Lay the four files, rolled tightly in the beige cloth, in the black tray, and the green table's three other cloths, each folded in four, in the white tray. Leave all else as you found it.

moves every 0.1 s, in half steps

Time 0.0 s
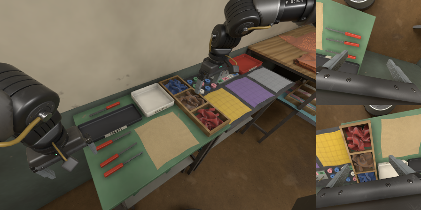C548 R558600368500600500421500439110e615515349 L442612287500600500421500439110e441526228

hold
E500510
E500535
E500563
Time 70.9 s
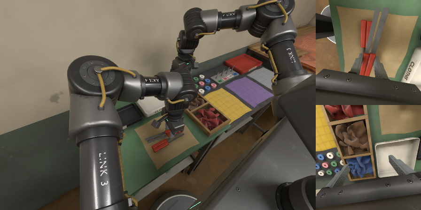C548 R534616398500600500421500439110e592532380 L520641333500600500458500591031e470550305

L519504503500486500500
L517504504500488500500
L515506502500490500500
L515508502500492500500
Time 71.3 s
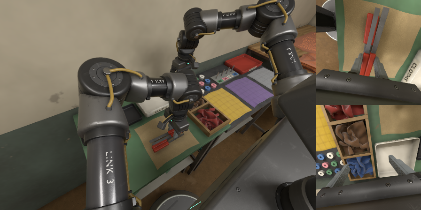C548 R534616398500600500421500439110e592532380 L524642334500600500450500587031e473552306

L513510501500494500500
L513516501500496500500
L513520501500496500500
L509520501
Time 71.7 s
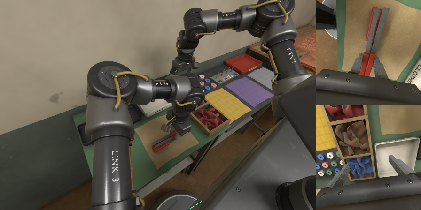C548 R534616398500600500421500439110e592532380 L527645334500600500447500585031e476554307

L506514502500498500500
L503508499
hold
hold
hold
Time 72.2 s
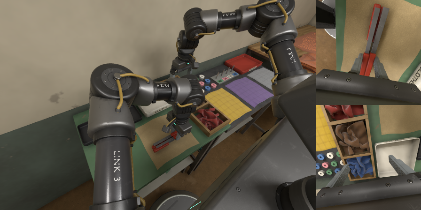C548 R534616398500600500421500439110e592532380 L527647334500600500447500585031e477556308

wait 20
L500500500
L500504500501500498500
L500508500
L500510500
L500510500
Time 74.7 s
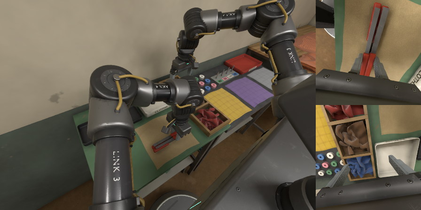C548 R534616398500600500421500439110e592532380 L527649334500600500447500585031e476557308

L500508500
L501506498
L501504498
hold
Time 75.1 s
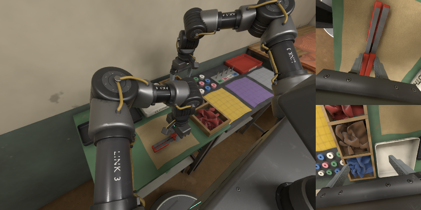C548 R534616398500600500421500439110e592532380 L527650334500600500447500585031e476558308

L500502500
L500500500
hold
hold
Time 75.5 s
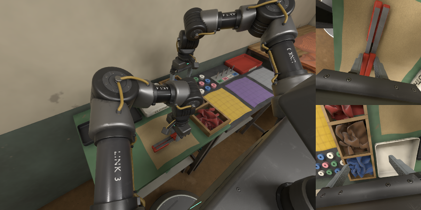C548 R534616398500600500421500439110e592532380 L527650334500600500447500585031e477558308

hold
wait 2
L500500500500500500504
hold
hold
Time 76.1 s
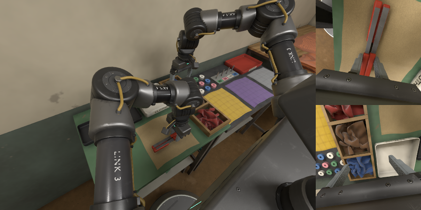C548 R534616398500600500421500439110e592532380 L527650334500600500447500585031e477559308

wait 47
L500500500503500499510
hold
L500500500500500500505
hold
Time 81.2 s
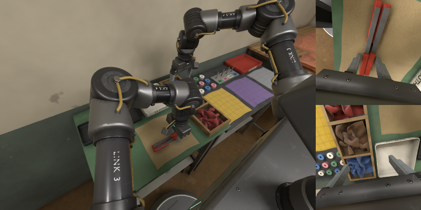C548 R534616398500600500421500439110e592532380 L527650334500600501447500585038e476559308

L500498500
L498494499
L498490499
L501482498
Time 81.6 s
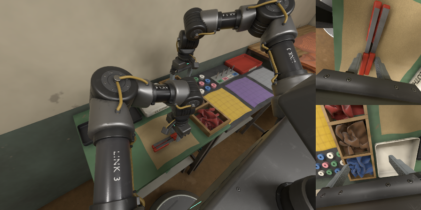C548 R534616398500600500421500439110e592532380 L527649334500600500447500585038e476558308

L499476497500500500503
L496470495
L494468491e495462490
L490466486e494450484
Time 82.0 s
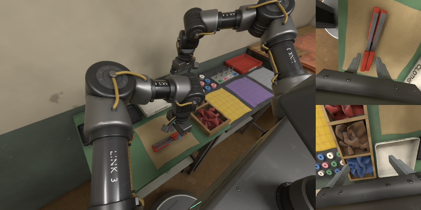C548 R534616398500600500421500439110e592532380 L527643333500600501447500585041e475553307

L487470482e488460485
L491482487
hold
hold
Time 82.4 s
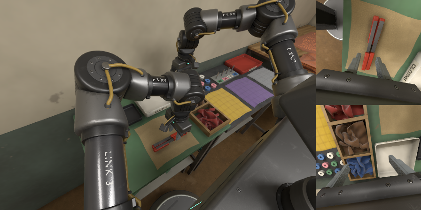C548 R534616398500600500421500439110e592532380 L525639331500600501447500585041e474547305

hold
R500498500 L500498500
R500486500e500488500 L500488500e500488500
R498470499e500470500 L500470500e500470500
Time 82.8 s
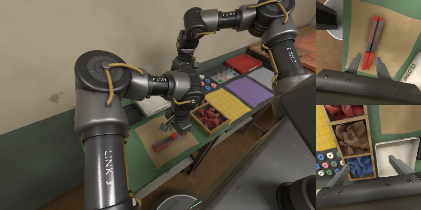C548 R534615398500600500421500439110e592531380 L525638331500600500447500585041e474547305

R499454497e500456500 L501456498e500456500
R501446498e501450498 L501446498e499450497
R501446498e502452497 L501446498e499450497
R500452500e501456498 L500452500e499454497
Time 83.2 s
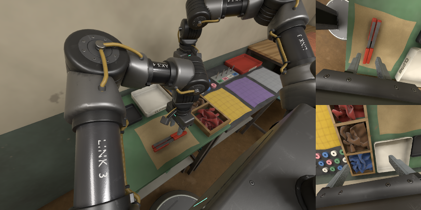C548 R534604398500600500421500439110e592521379 L525628331500600501447500585041e474536304

R500460500e500460500 L498460499e500460500
R500466500e499462502 L497466501e499464502
R500480500e500472504 L500478500e501474503
L500492500
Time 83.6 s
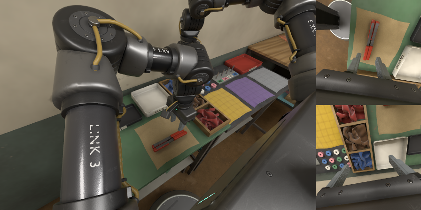C548 R534597398500600500421500439110e592513380 L525620331500600501447500585041e474529305

R500500500
hold
hold
hold
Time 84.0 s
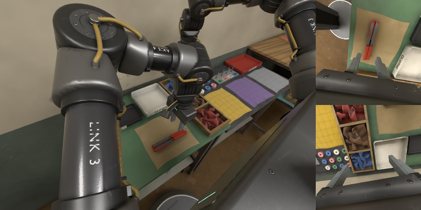C548 R534597398500600500421500439110e592513380 L525621331500600500447500585041e474529305

B496500500
B485500500
B474500500
B472500500
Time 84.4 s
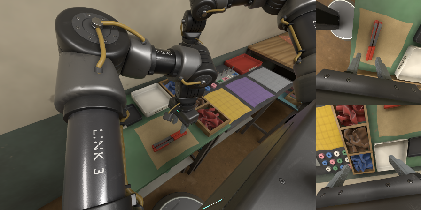C548 R537598395500600499421500439110e595513375 L528621327500600500447500585041e477529300

B481500500
hold
hold
hold
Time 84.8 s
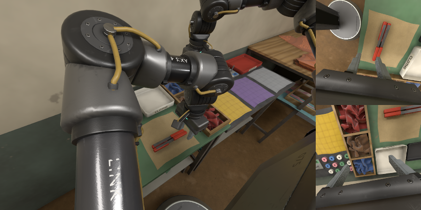C548 R541597389500600500421500439110e599513371 L532620322500600501447499585041e480529296

hold
hold
hold
hold
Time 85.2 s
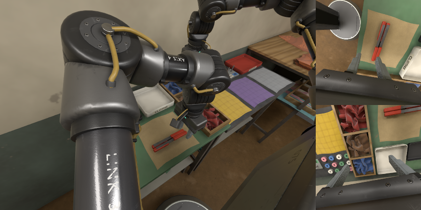C548 R541597389500600500421500439110e598513371 L532620322500600501447499585041e480529296

hold
hold
hold
R503498492500498500494 L500498496500500500497
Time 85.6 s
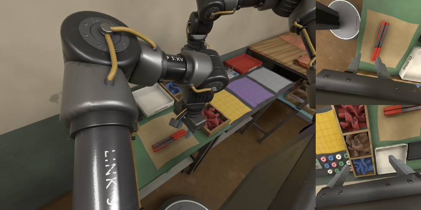C548 R541598390500600500421500439110e598513371 L531621323500600500447500585041e480529296

R504502490500496500487 L499500494500500500495
R503506488500492500500 L493504496
R502510485500486500480 L492506495
R504512479500482500500 L490506494
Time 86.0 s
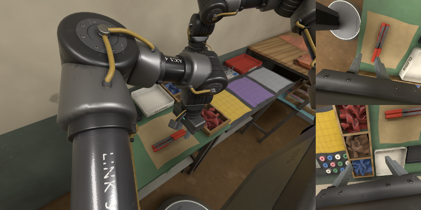C548 R541599388500600500424500434090e599513372 L530621322500600500447500585036e479529296

R508516472500478500494 L490506489500500500497
R510518466500476500500 L487508487
R510520462500474500493 L485508486
R510524459500470500500 L483510486
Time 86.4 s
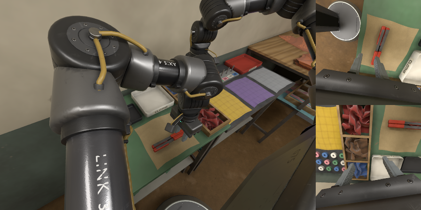C548 R543602381500600500437500422077e602514372 L528623319500600500447500585033e476530296

R511526457500468500494 L481512485500500500496
R510528454500466500500 L482514484
R511530450500464500493e501504503 L480514483
R512532448500464500500e496504502 L480514483
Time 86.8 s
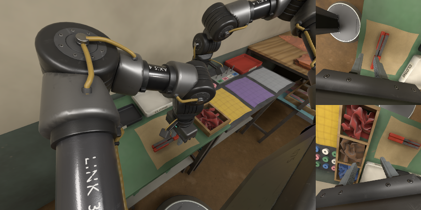C548 R545608373500600501455500411065e603516373 L524625317500600500447500584029e471532295

R512532448498462499494e493508503 L480516483500500500497
R510534447498462499500e490514505 L482518484
R510536447500462500493e485514505 L482518484
R510538447500462500500 L482518484
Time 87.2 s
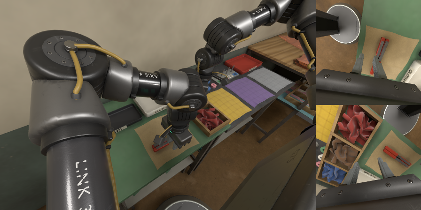C548 R547616360500600500485500401051e600518374 L520629313500600500447500585026e467535294

R508538446500464500494 L484518485499500502496
R506538447499466502500 L485518486
R506538449500466500493 L485520486500500500500
R505540451498468499500 L486522489
